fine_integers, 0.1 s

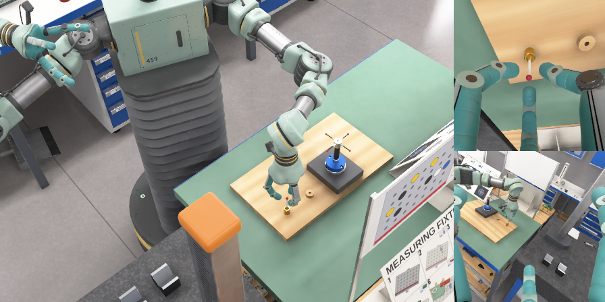R 267 -257 482, 65 75 -7, 74 -65 -17, 142, tips 0 -82 147, 71 41 147, -71 41 147. L 614 188 95, 8 -1 -100, -60 80 -5, 28, tips 0 22 147, 19 -11 146, -19 -11 146. Base. Camera 1440 -166 1370, -62 15 -77, 31 95 -7
26692,-25659,48234,-17985,-6397,-15475,14210,0,-8183,14668,7069,4080,14674,-7069,4080,14674,61370,18770,9522,-9801,29079,-512,2811,0,2185,14671,1909,-1119,14632,-1922,-1106,14641,0,0,0

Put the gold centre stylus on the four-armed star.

26660,-25673,48238,-17977,-6424,-15492,14210,0,-8180,14669,7068,4079,14675,-7068,4079,14675,61592,18804,6687,-10050,29805,-67,2730,0,2156,14692,1863,-1106,14649,-1875,-1112,14657,-1,3,-1
